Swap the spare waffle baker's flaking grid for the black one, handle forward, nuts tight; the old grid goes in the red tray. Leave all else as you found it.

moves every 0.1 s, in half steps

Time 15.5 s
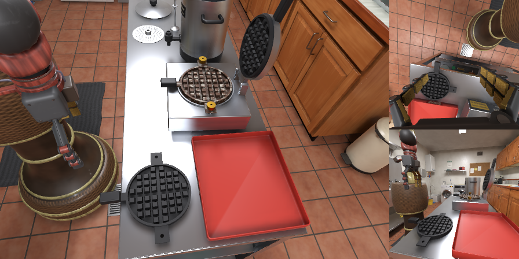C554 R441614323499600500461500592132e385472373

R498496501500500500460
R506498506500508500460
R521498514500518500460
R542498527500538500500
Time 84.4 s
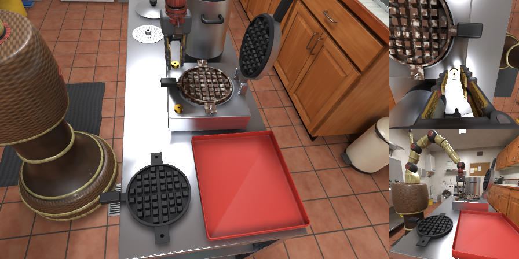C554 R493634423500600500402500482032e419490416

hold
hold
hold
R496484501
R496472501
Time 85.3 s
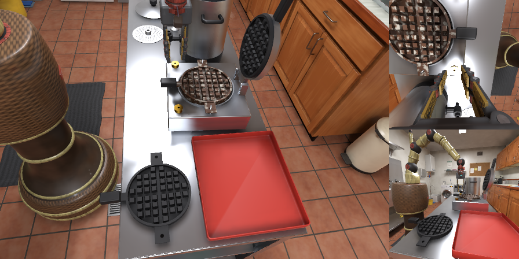C554 R493625422500600500401500484039e415485415

R488468435500506500500
R484488407500508500500
R482502401500508500500
R483504413500506500500
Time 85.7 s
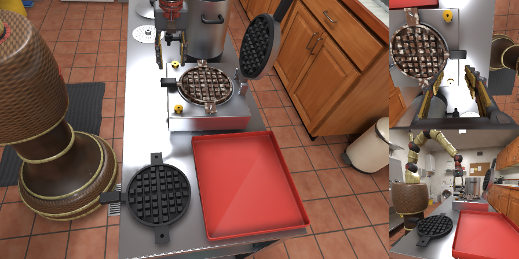C554 R490622405500600501401500489064e411482407

R487506439
R492506461498502501500
R495504483
hold
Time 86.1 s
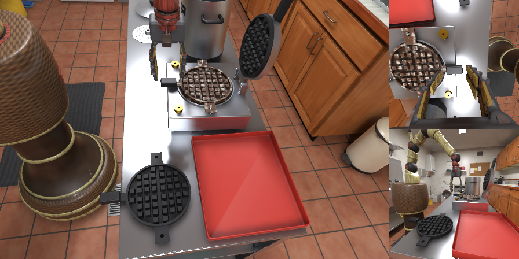C554 R489624396500600501400500490068e411483403

hold
hold
R496506501500500500495
R497518503
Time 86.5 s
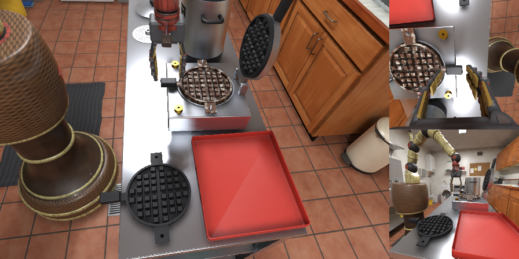C554 R488624396500600500400500490068e412483403

R497524503
R499522503
R499516503
R496512501500500500473
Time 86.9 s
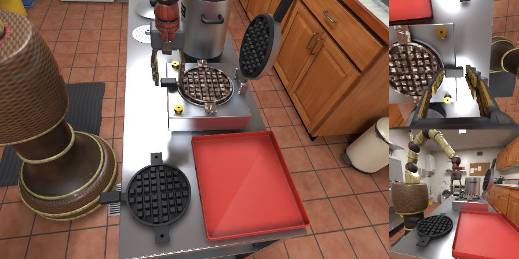C554 R488630396500600500400500490063e414486403

R496504501
Re515494502
hold
hold
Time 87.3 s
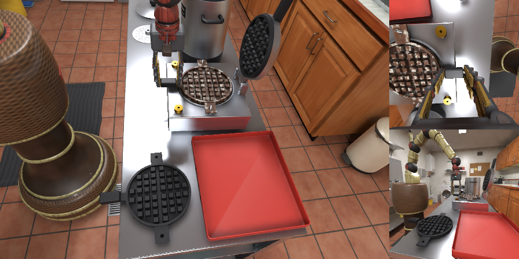C554 R488631396500600501400500490053e415486402

hold
hold
hold
hold
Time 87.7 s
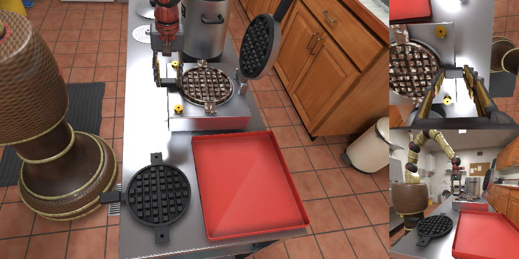C554 R488631396500600500400500491053e415486402

hold
R498492501
R498486501
R498476501499500498500
R498468501
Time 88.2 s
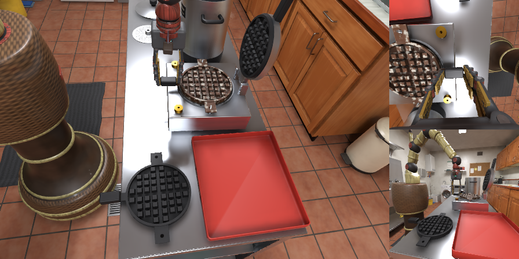C554 R488629396498600500400498490052e415485403

R498460501
R496452501
R499452503
R499458503
